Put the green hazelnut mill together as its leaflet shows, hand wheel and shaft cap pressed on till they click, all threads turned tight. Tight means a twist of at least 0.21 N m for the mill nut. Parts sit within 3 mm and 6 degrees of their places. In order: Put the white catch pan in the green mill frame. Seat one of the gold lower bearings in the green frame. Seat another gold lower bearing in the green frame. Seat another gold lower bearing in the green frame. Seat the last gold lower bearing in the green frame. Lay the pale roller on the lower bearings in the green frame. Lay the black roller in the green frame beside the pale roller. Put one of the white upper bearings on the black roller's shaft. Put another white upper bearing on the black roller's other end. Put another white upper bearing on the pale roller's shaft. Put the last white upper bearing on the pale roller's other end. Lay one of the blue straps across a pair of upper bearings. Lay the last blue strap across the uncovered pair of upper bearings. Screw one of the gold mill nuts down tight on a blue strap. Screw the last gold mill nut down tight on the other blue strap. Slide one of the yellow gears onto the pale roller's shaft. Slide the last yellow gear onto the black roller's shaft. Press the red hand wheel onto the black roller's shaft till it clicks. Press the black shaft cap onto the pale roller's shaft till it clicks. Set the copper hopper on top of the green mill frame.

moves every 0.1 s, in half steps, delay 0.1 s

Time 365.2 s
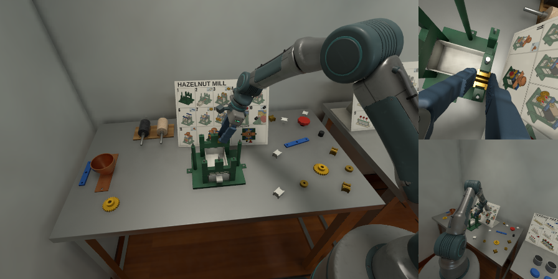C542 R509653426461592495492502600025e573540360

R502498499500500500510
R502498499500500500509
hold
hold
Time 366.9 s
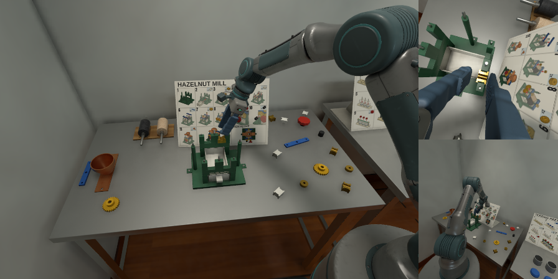C542 R511638425461592496494502600034e576532354

R595460459497530497500
R603468463498534494500
R609472476496538493500
R613474489496542493500
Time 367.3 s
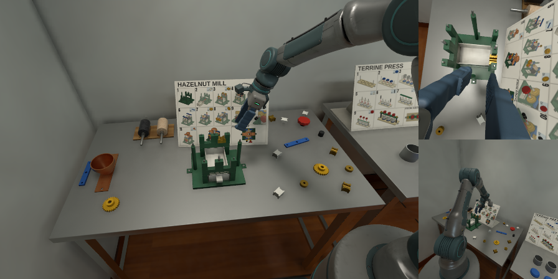C542 R529628418463593503515503599034e587519342

R613476507495544494500
R610474525496546493500
R602474546495546491500
R592476563495544491500
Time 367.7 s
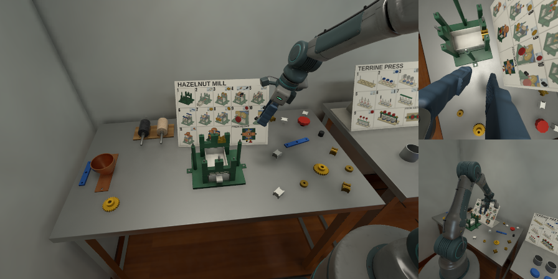C542 R551623419469594511545504589034e597513335

R583478579496542493500
R574478590496540493500
R562478597498536494500
R552480601498534494500
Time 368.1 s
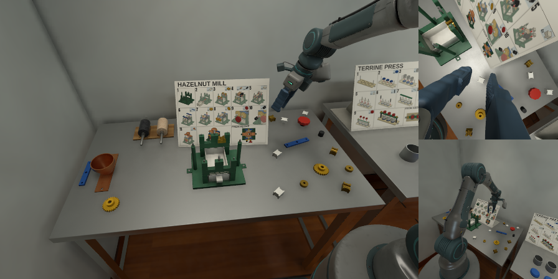C542 R569619435477596516570505571034e601515341

R544482605498532494500
R539486605500530494500
R531504595500526494500
R524526585500522497500
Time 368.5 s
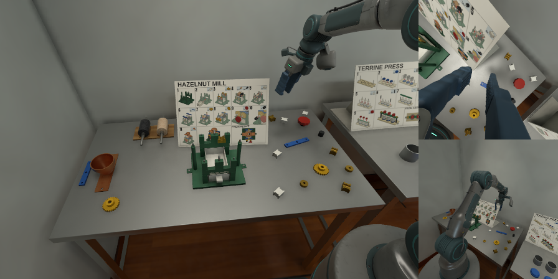C542 R578615457485597518585503553034e602525355

R517558571500516497500
R512584556502512499500
R510598547502510499500
R508600546502510499500
